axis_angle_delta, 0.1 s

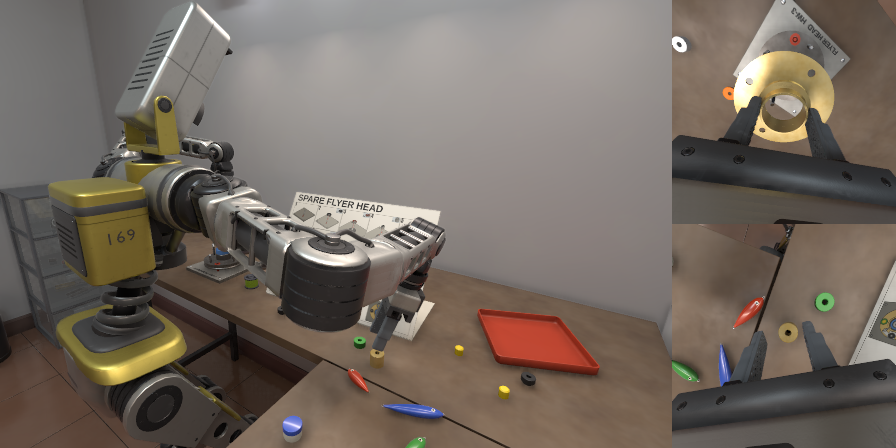R 221 -437 67, -21 26 -94, 79 62 0, 43. L 324 199 160, 0 0 -100, -48 88 0, 53. Base. Camera -273 -723 453, 75 60 -28, 63 -78 1

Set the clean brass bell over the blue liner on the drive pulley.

right position: 0.0 0.0 0.0
left position: -1.9 -0.4 -1.2; rotation: -0.04 1.00 -0.06 0.2; gripper: 4.3
base: 0.0 0.0 0.0
